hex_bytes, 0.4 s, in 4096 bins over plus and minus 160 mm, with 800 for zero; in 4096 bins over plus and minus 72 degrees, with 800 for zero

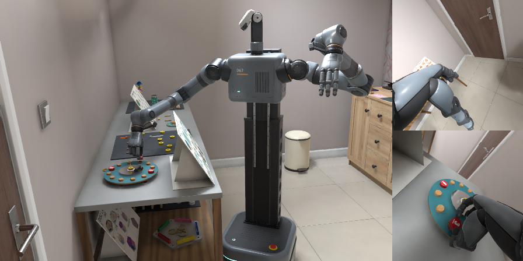R -338 684 1736, 0 100 0, -18 0 -98, 14, tips 18 25 109, 26 65 109, 6 45 64, -14 43 56. L 482 285 1338, 0 100 0, 39 0 92, 96, tips 17 13 122, 29 -106 123, 6 -107 125, -18 -107 121. Base. Camera 736, -2 30 95, 100 5 0

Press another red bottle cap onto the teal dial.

8068268157FE7FF80DFFF800800800800800800800800800800800800800800800800800800000800800800800800800800800800800800800800800800
